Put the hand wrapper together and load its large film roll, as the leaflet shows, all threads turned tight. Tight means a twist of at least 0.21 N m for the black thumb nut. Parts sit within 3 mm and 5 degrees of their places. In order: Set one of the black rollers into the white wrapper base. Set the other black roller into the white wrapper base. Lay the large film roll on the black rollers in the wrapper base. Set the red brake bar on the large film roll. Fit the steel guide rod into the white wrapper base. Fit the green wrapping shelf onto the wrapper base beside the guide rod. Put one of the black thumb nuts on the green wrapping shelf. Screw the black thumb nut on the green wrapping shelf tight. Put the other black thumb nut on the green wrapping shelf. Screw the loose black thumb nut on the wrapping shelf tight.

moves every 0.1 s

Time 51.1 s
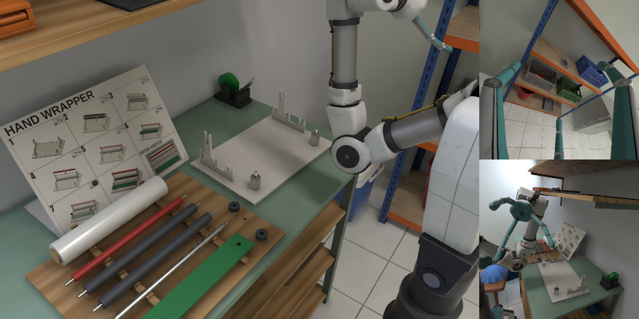C538 R623586509577531556562485423175t500404700i583548700m417548700e571650452

R500499498
B499505500
B498517500
B496533499
B494547499
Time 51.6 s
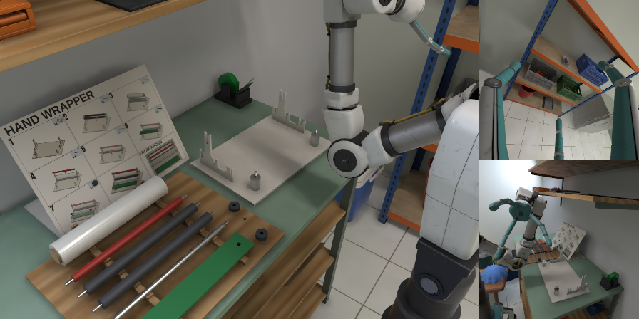C538 R619586503577532555562485423175t500404700i583548700m417548700e567650446

B493554499
B493552499
B495544499
B497530499
B498513499
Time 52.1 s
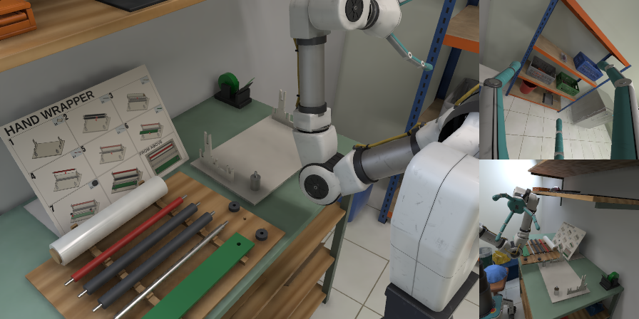C538 R600584480577530556562485423175t500404700i583548700m417548700e551650427

hold
hold
hold
R500498498
hold
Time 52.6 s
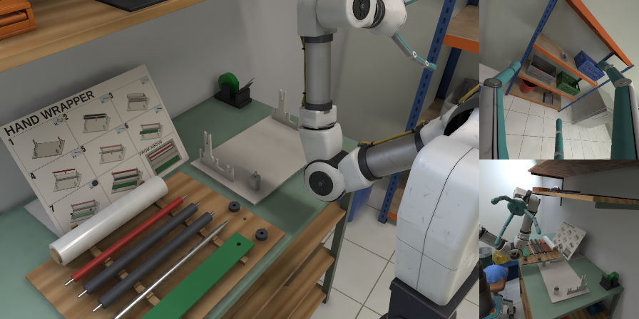C538 R604586485577532555562485423175t500404700i583548700m417548700e552650428

hold
hold
hold
hold
hold
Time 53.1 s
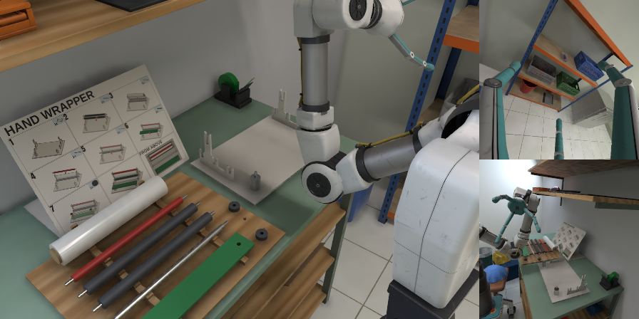C538 R603585483577531555562485423175t500404700i583548700m417548700e551650427

B500500500
Re509502511
Re515502520
Re520502526
R497497498500499497500t500506500i495497500m505497500
